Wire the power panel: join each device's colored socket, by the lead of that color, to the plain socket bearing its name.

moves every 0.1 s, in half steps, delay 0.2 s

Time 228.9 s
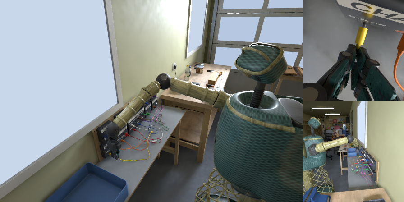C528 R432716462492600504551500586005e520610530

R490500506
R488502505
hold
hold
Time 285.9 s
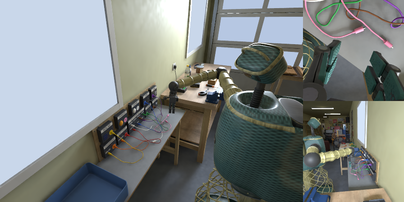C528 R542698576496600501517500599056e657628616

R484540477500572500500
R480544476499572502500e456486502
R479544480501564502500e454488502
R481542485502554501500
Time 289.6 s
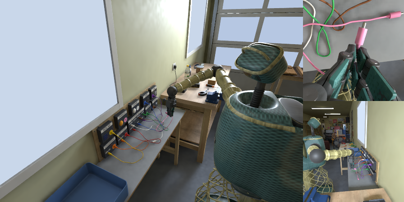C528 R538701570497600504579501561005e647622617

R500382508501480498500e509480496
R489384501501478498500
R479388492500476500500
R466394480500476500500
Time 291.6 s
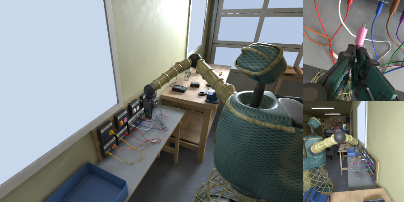C528 R489687533492600495548508588005e589592598

R457562534463504523500e537588539
R463540527477502514500e519556522
R475522516e502526507
R490508508e499510502
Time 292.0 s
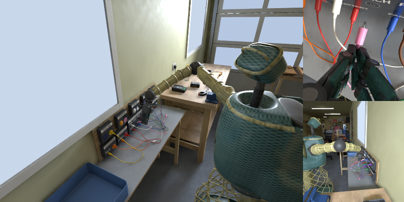C528 R480703538477592469545538580005e595611607

R497502503
hold
hold
R494498500
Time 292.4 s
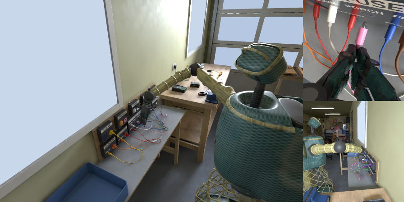C528 R478704540475591468545540580005e595615608

R487498501498500499500
R485498502
R486500505
R488498505
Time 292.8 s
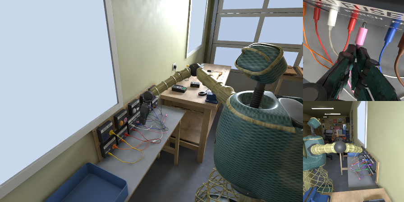C528 R476704540475591467545541579005e594615607

R491498504
R489498503
R488500505
hold
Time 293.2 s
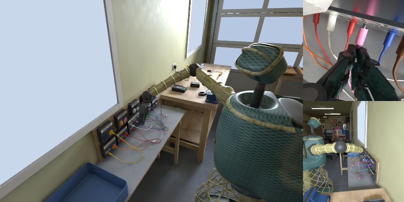C528 R474704541476591467545541579005e592615607

hold
R486498506
R483498508503502505500
R479498509504502507500
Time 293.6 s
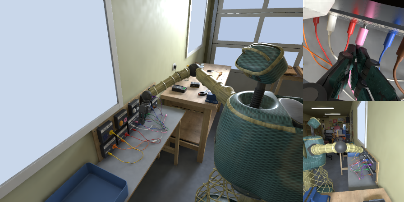C528 R474704541477591466545541579005e592615607

R478498513
R478498513
hold
hold
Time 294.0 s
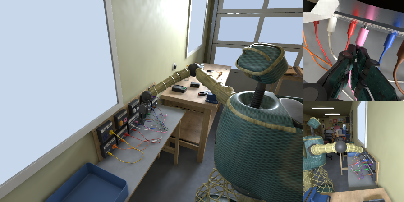C528 R474704541476591467544540580005e591615606

hold
R475498514504502507500
R475496514504502509500
R475496514504504509500
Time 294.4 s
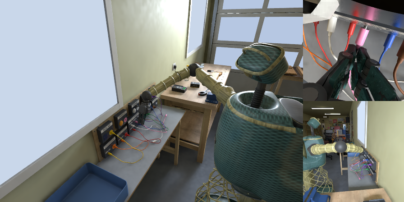C528 R473704541476591467544540580005e591615606

hold
R475496516
hold
R477496514
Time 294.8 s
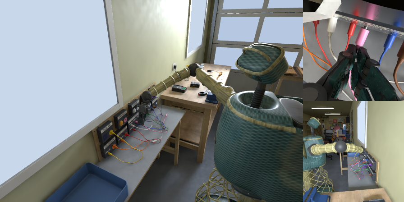C528 R473705541476591467544540580005e591615606

R488498507503502505500
R498500499501500502500e505504504
R501500498
hold
R499500498500500500500
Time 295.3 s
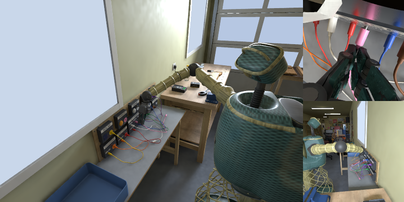C528 R473705541476591468544540580005e592615607

hold
hold
R500500500
R500500500502500501518
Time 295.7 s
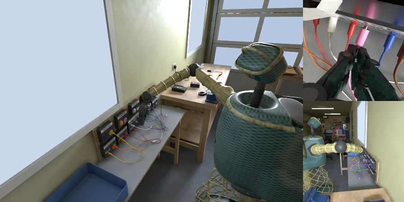C528 R473705541475591468544540580005e592615607

hold
R500500500
hold
hold
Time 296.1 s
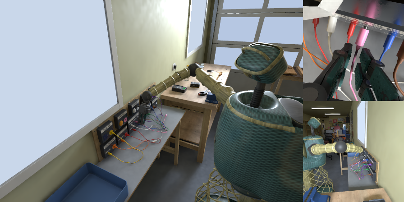C528 R473705541475592468544540581025e592615607

hold
hold
hold
hold
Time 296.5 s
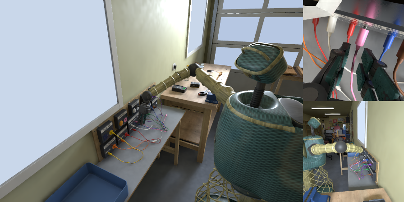C528 R473705541475592468544540581024e592615607

hold
hold
R502498501498500501497
R504498501498502501497
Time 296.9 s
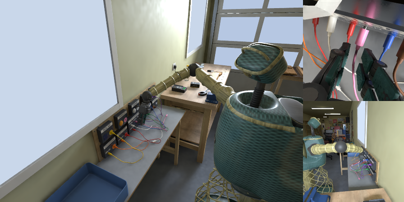C528 R473705541475592468544540581024e592615607

hold
hold
hold
R500500500500500500479
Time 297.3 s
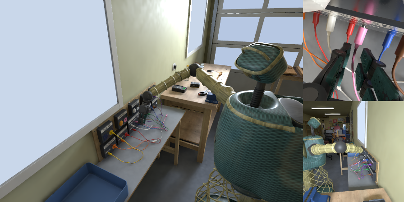C528 R474705541474591468544541580021e593615607

hold
hold
hold
hold
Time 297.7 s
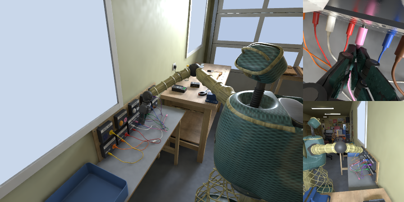C528 R474705541474591467544541580005e593615607

hold
R493498502501500502500
R486496506
R483496510503500505500
R483496510
R487498509
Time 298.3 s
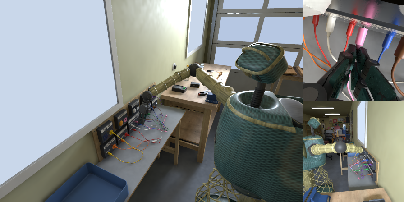C528 R473704542474591468544541580004e593615607

hold
hold
R495500503501502502500
R501500498500502500500
R503500497
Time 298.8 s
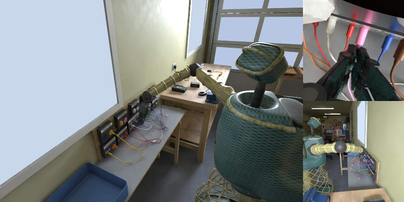C528 R473704542474591468543541580005e592615607

R503500497501500498510
R501500496
R499500498
hold
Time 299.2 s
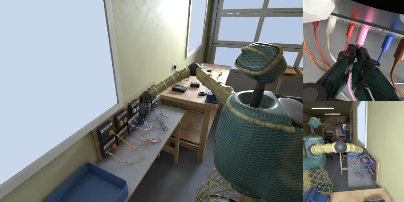C528 R473704542474591468544540580013e593615607

hold
hold
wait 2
R509490498
R522478496500498500500
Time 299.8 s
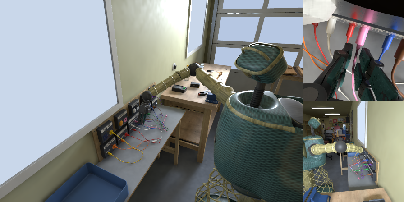C528 R473704542474591468544540580016e592614607

R543462487502490499500e531490509
R560452477507478496514e533482507
R574444466514462495500e530476504
R582444458519450493500e519472499
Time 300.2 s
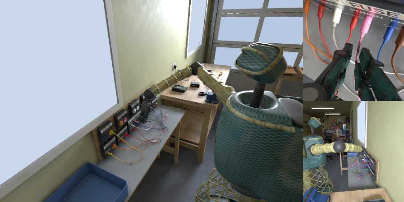C528 R480699540476592468540539583016e596613608

R586454453521442493500e510468494
R586470451522438494500e502470492
R581506454526436497500e490480491
R573542460525436499500e481492493
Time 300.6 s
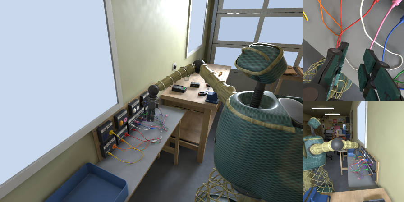C528 R497689531490596475508526596030e602607608

R558572468522440502500e473504493
R544588475520444503500e465514492
R533590480517454505500e461520491
R523578484511466505500e469520493
